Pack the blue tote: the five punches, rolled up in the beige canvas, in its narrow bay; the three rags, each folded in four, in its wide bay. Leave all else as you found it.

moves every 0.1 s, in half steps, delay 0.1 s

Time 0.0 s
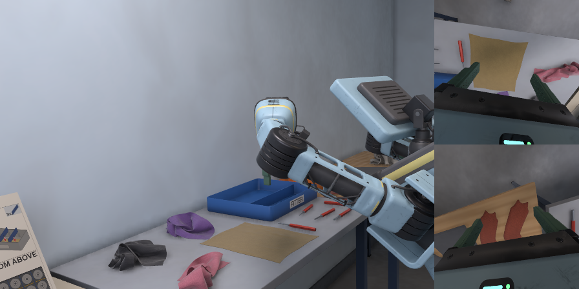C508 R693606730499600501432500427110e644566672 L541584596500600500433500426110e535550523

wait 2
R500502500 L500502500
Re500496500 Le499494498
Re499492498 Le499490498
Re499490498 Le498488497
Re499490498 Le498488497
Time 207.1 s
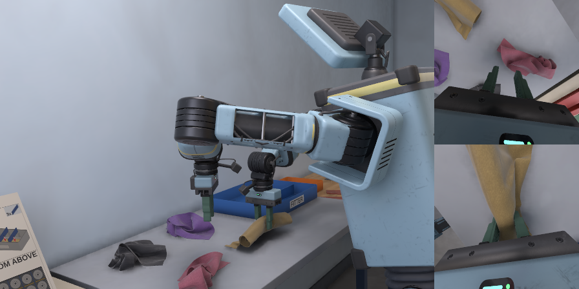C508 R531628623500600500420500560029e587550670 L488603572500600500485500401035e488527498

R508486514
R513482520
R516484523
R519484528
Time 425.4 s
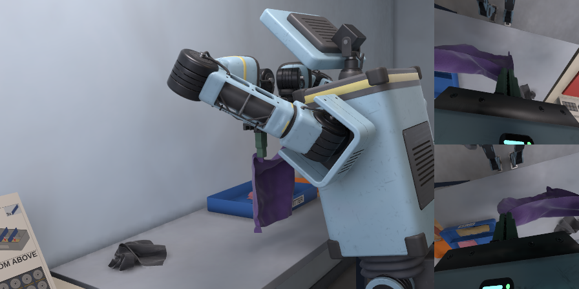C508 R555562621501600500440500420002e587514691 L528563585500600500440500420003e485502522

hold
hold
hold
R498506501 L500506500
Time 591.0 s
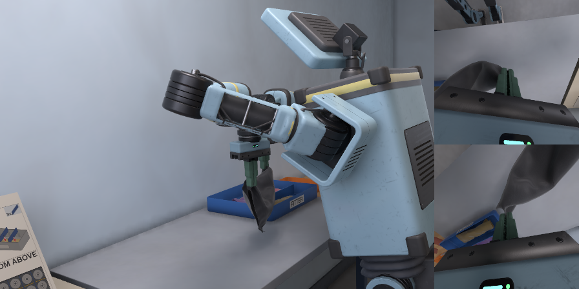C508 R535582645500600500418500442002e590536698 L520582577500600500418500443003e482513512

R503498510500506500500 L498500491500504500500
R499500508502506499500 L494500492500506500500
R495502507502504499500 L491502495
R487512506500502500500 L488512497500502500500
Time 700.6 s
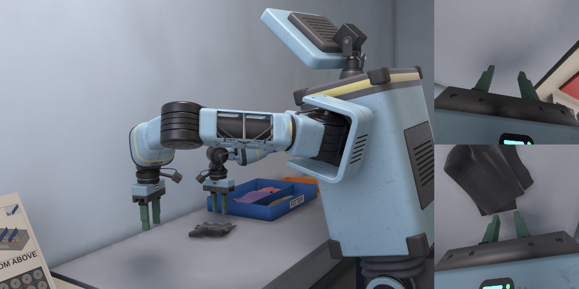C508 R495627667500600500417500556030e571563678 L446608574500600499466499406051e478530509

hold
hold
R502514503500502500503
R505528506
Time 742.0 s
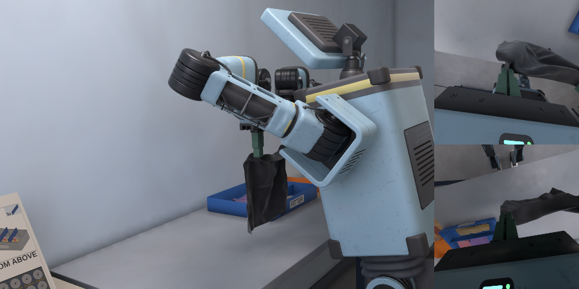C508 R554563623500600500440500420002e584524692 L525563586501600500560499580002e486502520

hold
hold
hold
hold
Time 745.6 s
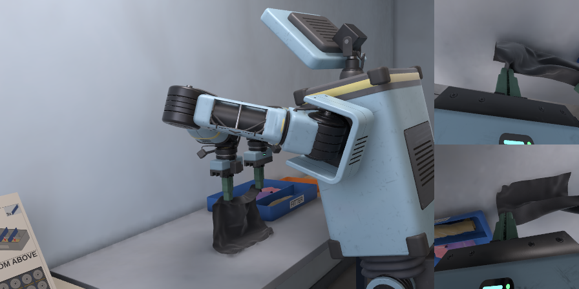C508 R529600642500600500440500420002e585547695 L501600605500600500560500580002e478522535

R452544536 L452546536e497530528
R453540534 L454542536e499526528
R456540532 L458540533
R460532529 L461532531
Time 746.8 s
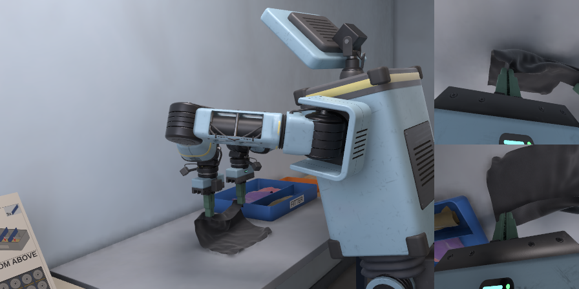C508 R515614652499600501440500420002e581554691 L487614615499600500560500580002e478532545

R533496474 L533498474
R533502474 L533502474
R533508477 L531508475
R533514477 L531514475e498498491
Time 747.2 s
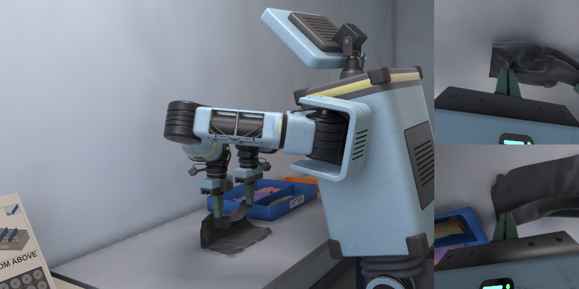C508 R522614647499600501440500420002e583554693 L494614610499600500560501580002e477531541

R530518476 L531516478e498500494
R519512485 L520510487e499502496
Le500500497
hold
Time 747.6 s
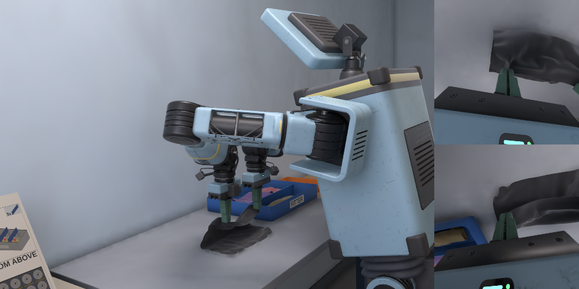C508 R528617643499600501440500420002e585556694 L500617606499600500560501580002e477531540

hold
hold
hold
R502502499 L502502499
R512512493 L511512491
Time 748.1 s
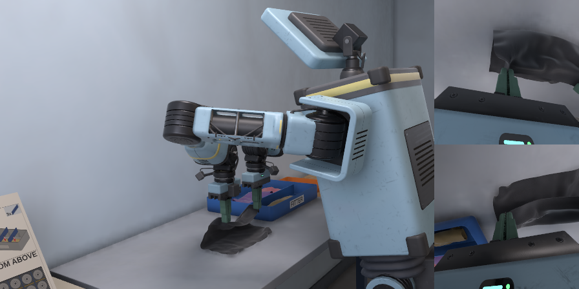C508 R527617643500600501440500420002e585556693 L500617606499600500560500580002e477531540

R522524485497502500500 L519524482500502497500
R525528483 L522528480
R525528483 L519528482
R520526484 L518528484
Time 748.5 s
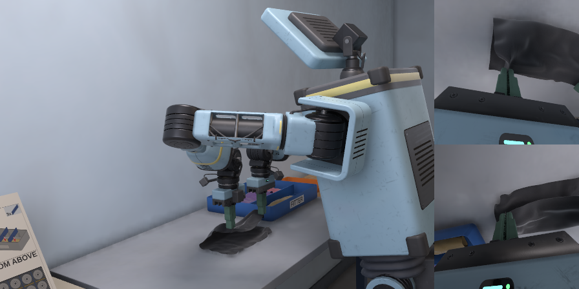C508 R532622640500600499439499420002e586559694 L503622602500600500561500579002e477534539

R516526488500502500500 L514528486
R513526490 L513528490
R511526491 L509526493
R509526493 L507524492e499508506
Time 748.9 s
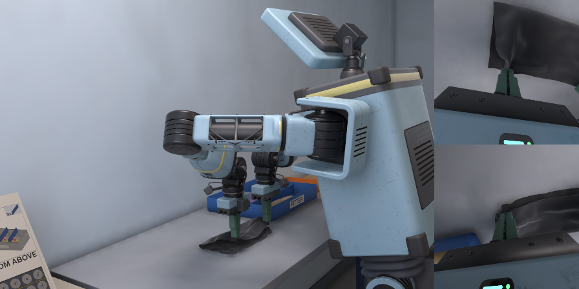C508 R535628638500600499439499421002e587562694 L506628600500600500561500579002e476537538

R508524494 L508526491
R508524494 L508526494
R506524495 L506524495
R505526496 L503524498
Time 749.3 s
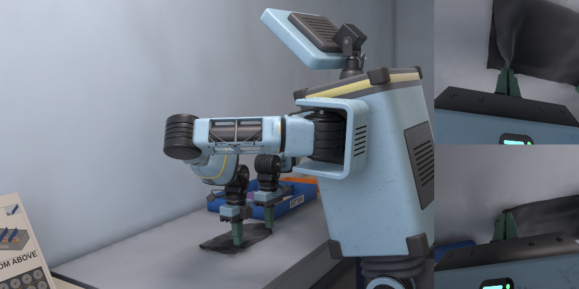C508 R537633636500600499439499421002e588566693 L508634598500600500561500579002e476540540

R503522498 L502522499
R502512499 L502514499
hold
hold
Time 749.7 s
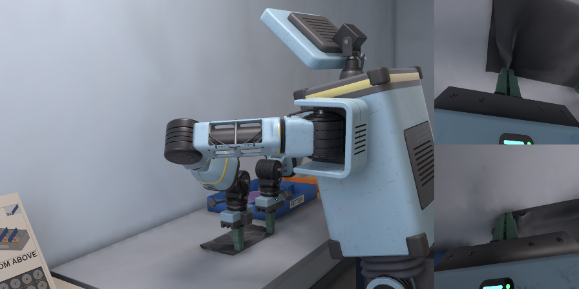C508 R538637636500600499439499421002e588568692 L508637598500600500561500579002e476543540

hold
R505502506500500500510 L495500497500500500510
R509502511500500500518 L491500492500500500518
R509502511 L491500489
R507502509502500499511 L493500491500502500512
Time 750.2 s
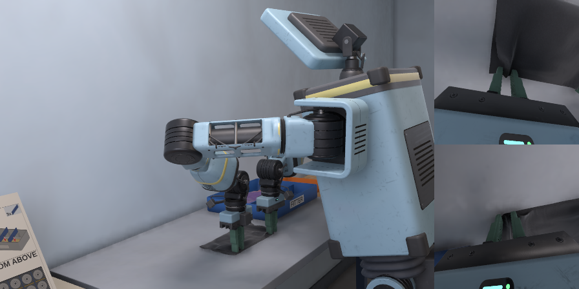C508 R539637637500600499439499421020e589568693 L507637597500600500561500579021e476543539

R507502509 L494502492
R506500508500498500510 L494502492500500500510
R505500506 L495500494
R504500505 L496498495
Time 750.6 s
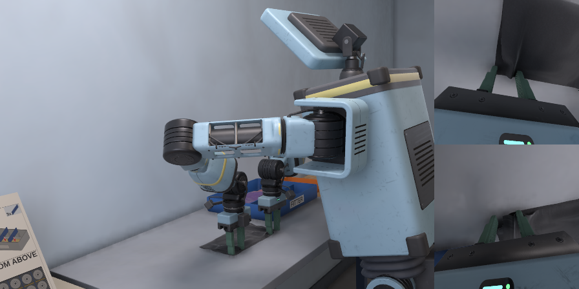C508 R540637639500600500439500420040e591568694 L506638595500600500561500579040e476543537

R501498504 L498496497
R500494503502500499504 L498494497500500500504
R501486502 L497488500
R500480500e498482504 L500482500
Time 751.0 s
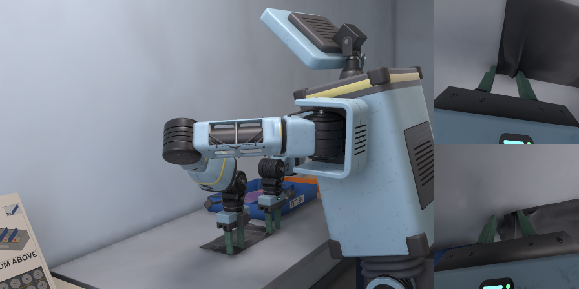C508 R541636640500600500440501420044e591567695 L505636594500600500561500579044e476542535

R500474500 L500472500
R500466500500500500503 L500464500500500500504
R501458502 L500456500e501468494
R500448503500500500503 L500448500
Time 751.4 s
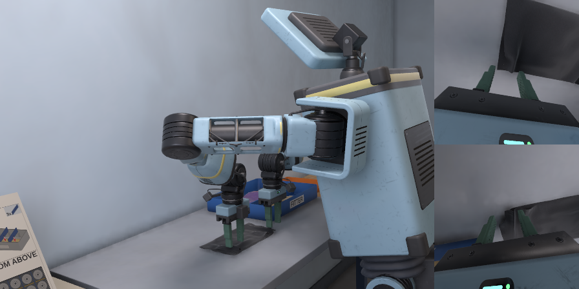C508 R541630640500600500440501420047e591563696 L505630594500600500561499579048e476539534

R500440500 L499440498
R500440500 L499440498
R500462500 L500462500498500501500
R500486500 L500488500498500501503
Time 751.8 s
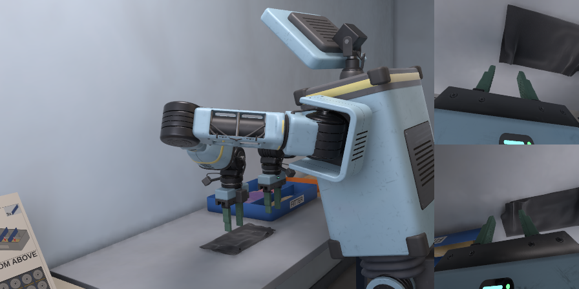C508 R541618640500600500440500420050e591557697 L505617594500600501561499579048e476531531

hold
hold
hold
hold
R491502495500500500503 L484494487
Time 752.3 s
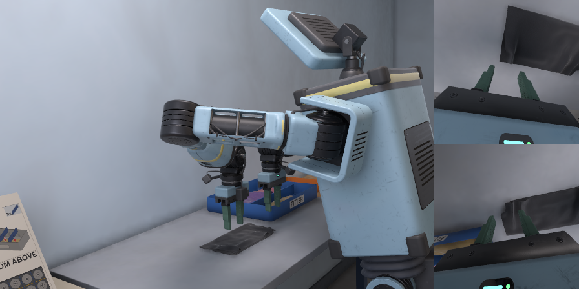C508 R541617640500600500440501420050e590556698 L505617594500600500561500579051e476530531

R481502489498500501507 L468490472500502500500
R476504486 L460488465
R475504484 L460490465500502500500e504492451
R469506484 L461488467500502500500e506490452
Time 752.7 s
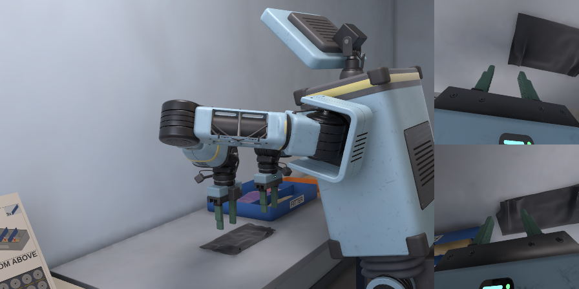C508 R537618637500600500440500420057e588557696 L499615588500600500562500578051e476530523

R462510484500502500504 L461488467500502500500
R454516480 L461490467500504500500
R446516477 L460488468
R445520475 L461488467498502501500
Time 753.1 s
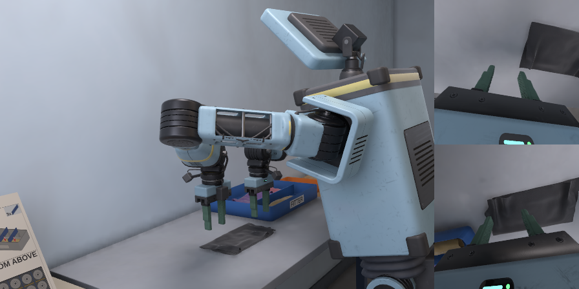C508 R528620633500600500439500421061e581558690 L491612581500600501564499577051e478529512

R447522478500500500503 L461488467498502501500
R450526481 L461488467500502500500
R455526482 L461490467500502500500
R468528485 L461490467500502500500e513498464
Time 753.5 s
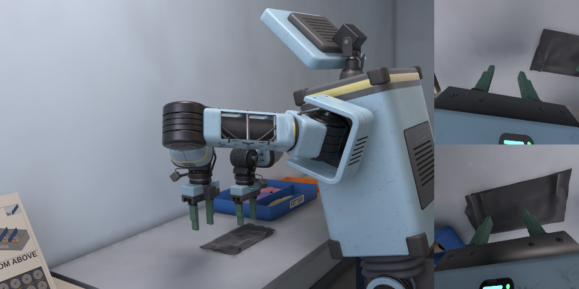C508 R516625629501600500439500421064e573561681 L482610574500600500565499576051e480530502

R478528492 L461488467500502500500
R490528497 L462488469498504501500
R497532500 L461488467
R500534500 L461488467500502500500
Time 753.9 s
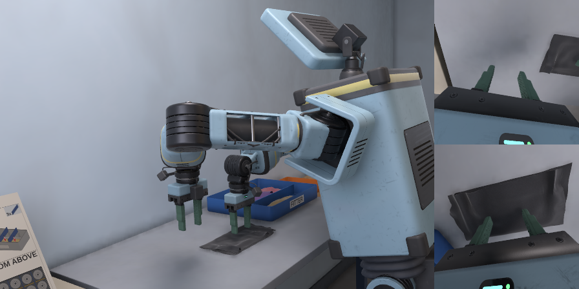C508 R512631627500600500439500421064e570564676 L474607567500600500567500574051e483530495

R500534500 L462490469500502500500e512516470
R500520500 L478494482e506514485
R500508500 L492498493
hold
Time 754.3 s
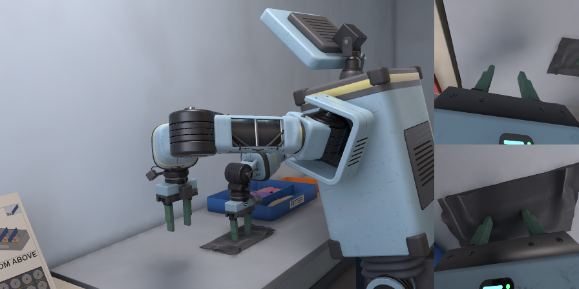C508 R512637627500600500439500421064e570567675 L468606561500600500568500574051e485533489

hold
hold
hold
R501500502
R501504502
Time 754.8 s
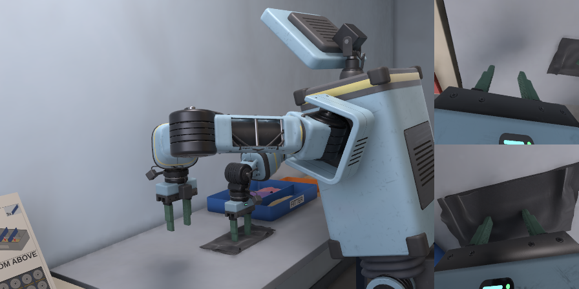C508 R512637627500600500439500421064e570567675 L468606561500600500568500574051e485533489

R500506500
R499508498
R500508500
hold
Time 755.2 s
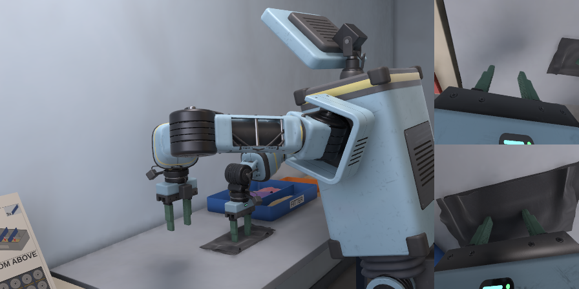C508 R512638627500600500439500421064e570567675 L468605561500600500568500574051e485532489

hold
hold
R502506499500500500490
R502506499500500500490
R500506500500498500493
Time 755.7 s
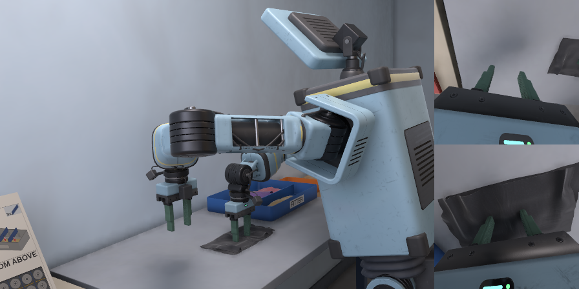C508 R512638627500600500439500421055e570567675 L468606561500600500568500574051e485533489

L500500500
R500506500500500500500
hold
R503506500500500500490
R503506500500500500490
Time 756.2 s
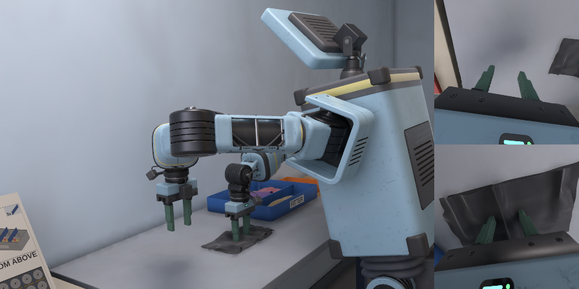C508 R512638627500600500439500421050e570567675 L468606561500600500568500574051e485533489

R500506500500500500494
hold
R500506500500500500497
hold
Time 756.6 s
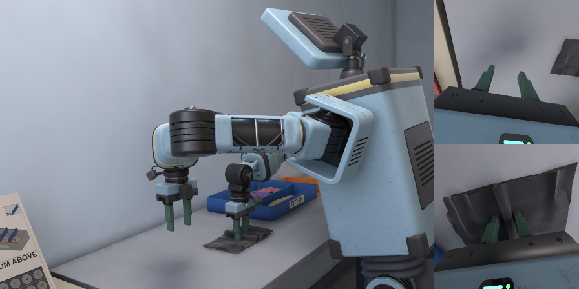C508 R512638627500600500439500420034e570567675 L468606561500600500568500574051e485533489

R501506502499500498490
R501506502499500498490
R500506500500500500495
hold
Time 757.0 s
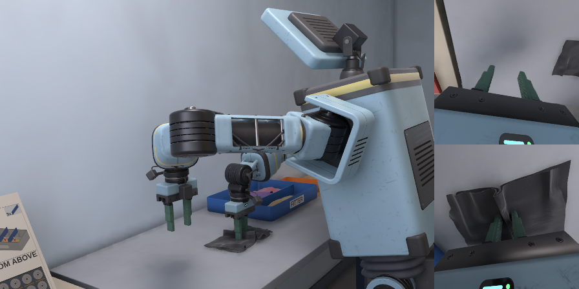C508 R512638627500600500439500420022e570567675 L468606561500600500568500574051e485533489

R503506500500500500497
hold
R500506500500500500493
R500508500500500500493
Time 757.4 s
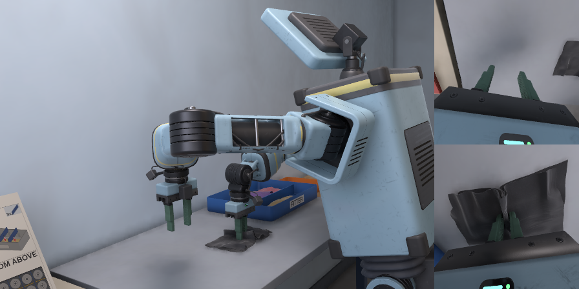C508 R512638627500600500439500420014e570567675 L468606561500600500568500574051e485533489

R501506502500500500495
hold
hold
hold
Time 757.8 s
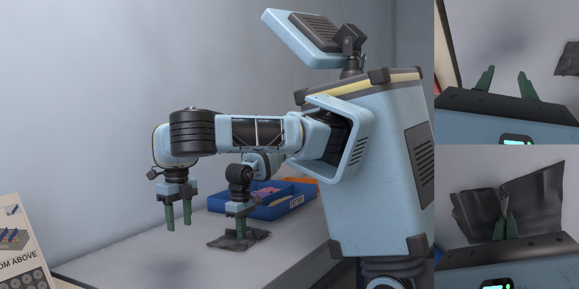C508 R512638627499600500439499420003e571567675 L468606561500600500568500574051e485533489

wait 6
R500488500
R503472500
R500462500
R502462499500500497500
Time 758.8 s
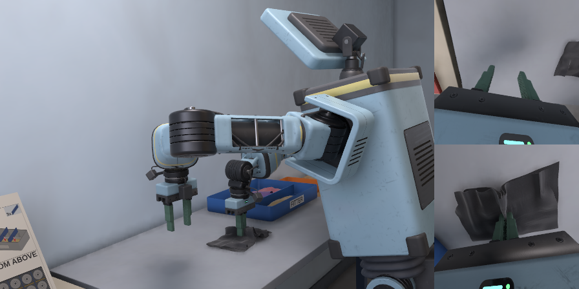C508 R512634627499600500439500420003e570566676 L468606561500600500568500574051e485533489

R500460500
R500458500
R501456502
R501456502
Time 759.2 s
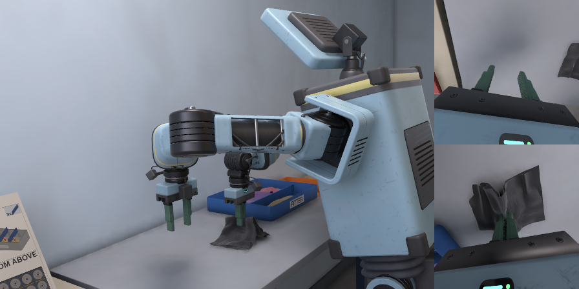C508 R512625627500600500439500420003e570561677 L468606561500600500568500574051e485533489

R501454502
R498452501
R497450505
R495448507500502500500
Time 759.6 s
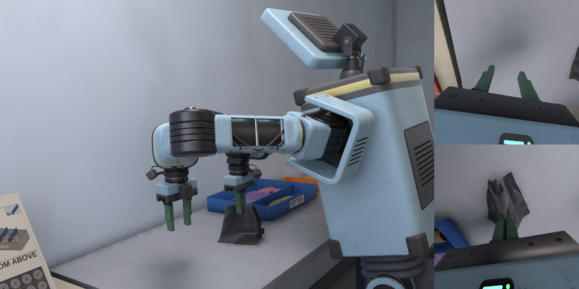C508 R512614628500600500439500420003e570556678 L468606561500600500568500574051e485533489

R496454508
R495460509
R494470515
R489474521
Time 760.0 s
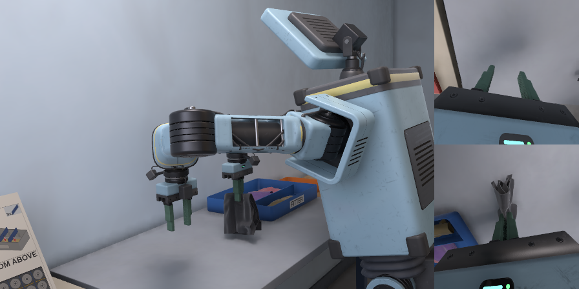C508 R511605630500600500439500421003e569551679 L468606561500600500568500574051e485533489

R485478530499502498500
R481478540
R476480550502502499500
R472482558
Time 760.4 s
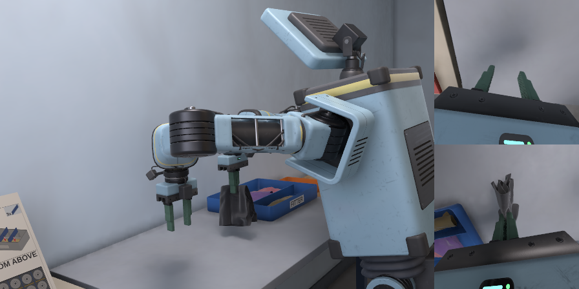C508 R508600637501600499438500421003e570548681 L468606561500600500568500574051e485533489

R468484566501502502500
R465486576
R462488581
R460490585
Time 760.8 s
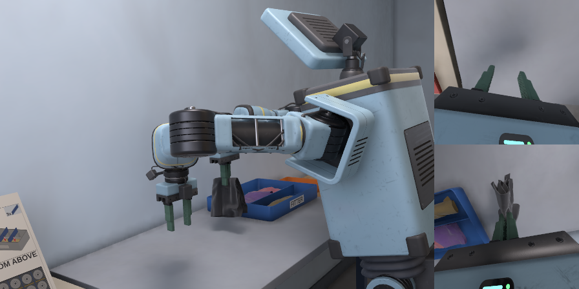C508 R501596652501600500437500422003e571545682 L468606561500600500568500574051e485533489

R457494590500502500500
R457496590
R473498557
R492500519
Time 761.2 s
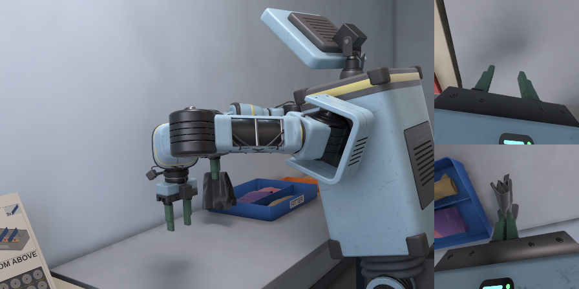C508 R492595671501600499436500423003e569543679 L468606561500600500568500574051e485533489

hold
hold
R500500500
hold
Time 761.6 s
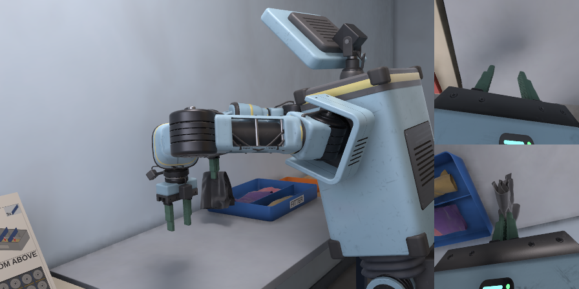C508 R492595672500600500437500423003e568543679 L468606561500600500568500574051e485533489

hold
hold
hold
hold
